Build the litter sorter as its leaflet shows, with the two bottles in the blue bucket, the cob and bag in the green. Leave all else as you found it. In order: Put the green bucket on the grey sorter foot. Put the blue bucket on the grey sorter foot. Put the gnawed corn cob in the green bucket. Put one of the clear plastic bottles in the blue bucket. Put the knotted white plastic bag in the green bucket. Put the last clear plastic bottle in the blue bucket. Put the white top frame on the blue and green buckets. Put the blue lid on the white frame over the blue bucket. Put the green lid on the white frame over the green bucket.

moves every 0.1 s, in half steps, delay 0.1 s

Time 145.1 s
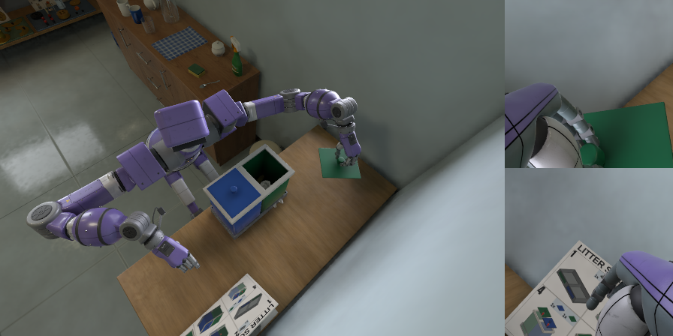C562 R453724275533592479577461449026t515519624i515575625m507543574r490540566e344698301 L593718375498600497452502587018t515472624i521438626m504439625r487444622e546710447

L393470513500534504500
L392476511500532504500
L387480508498534504500
L386484505498534504500
L386488501500534504500
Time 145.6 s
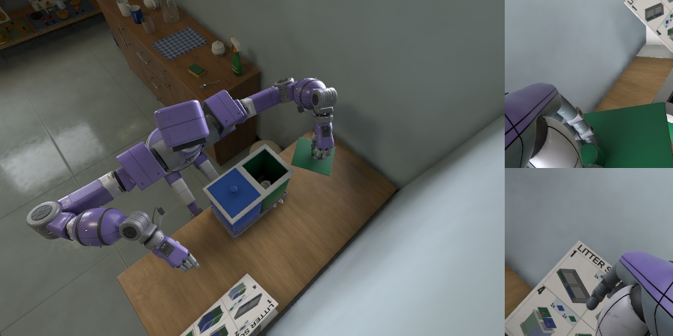C562 R453724275533592479577461449026t515519624i515575625m507543574r490540566e344698301 L564711378496600498480502598018t515472624i521438626m504439625r487444622e541705458

L386492496500534504500
L386494489500534504500
L389494484500532504500
L389494475500534504500e525512466
L392496465500534504500e536512440
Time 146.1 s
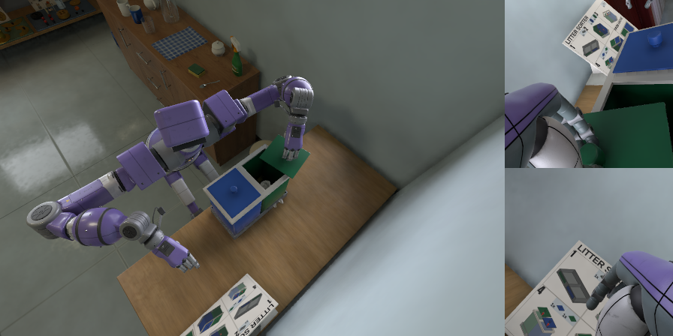C562 R453724275533592479577461449026t515519624i515575625m507543574r490540566e344698301 L534709375494600499510501599018t515472624i521438626m504439625r487444622e539704460

L406492455500530504500
L426490452500526504500
L457492466499516502500
L484496487499506502500
hold
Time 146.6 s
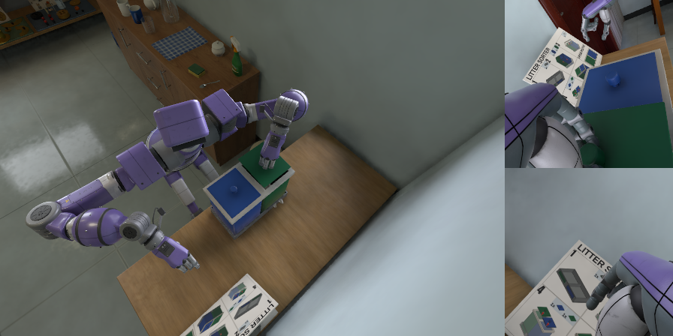C562 R453724275533592479577461449026t515519624i515575625m507543574r490540566e344698301 L516707366493600501531501595018t515472624i521438626m504439625r487444622e549707441

hold
L504512500498496504500
L506526501497496505500
L508530502496496503500
L508528502
